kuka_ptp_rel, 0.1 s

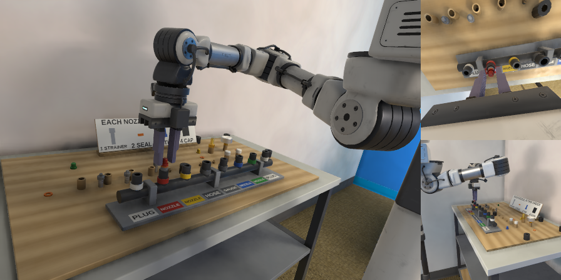R joints 23 102 -83 128 -76 88 -81, 511 253 118, 0 0 -100, 13 -99 0, 23. Torso joints 587. Base. Camera 76 496 312, 74 -61 -28, -60 -79 14

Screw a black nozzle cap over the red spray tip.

PTP_REL {A1 0.00, A2 0.21, A3 0.45, A4 -0.13, A5 0.45, A6 0.24, A7 -0.05}
